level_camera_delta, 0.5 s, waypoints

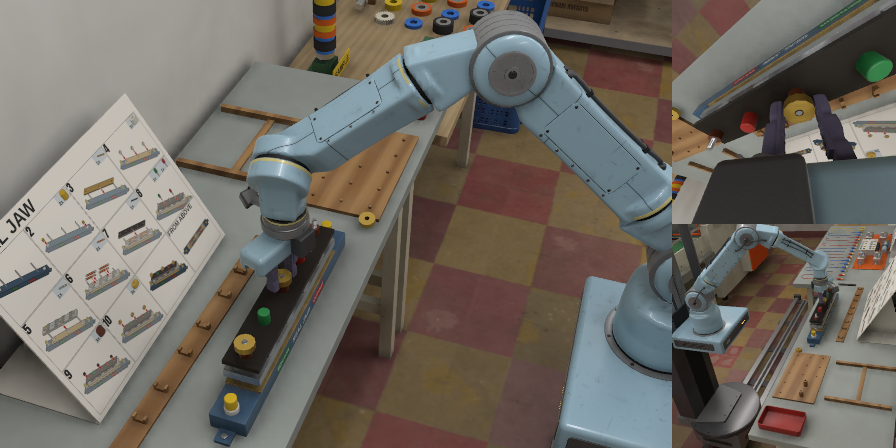R -75 892 914, 0 100 0, -62 0 -78, 29. Base. Camera 1003, 0 66 75, 100 0 0

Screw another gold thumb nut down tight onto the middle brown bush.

R505500487500621500488 B500500500
